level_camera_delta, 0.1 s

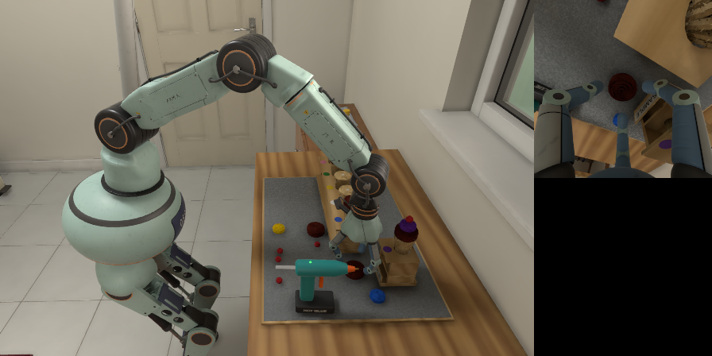R 207 676 636, -1 100 0, 100 1 -2, 63, tips 0 -39 146, 34 20 146, -34 19 146. Base. Camera 1487, -2 56 83, 100 3 0

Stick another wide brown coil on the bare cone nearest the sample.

R501518499500500500501t500500500i500500500m500501500 B500500500
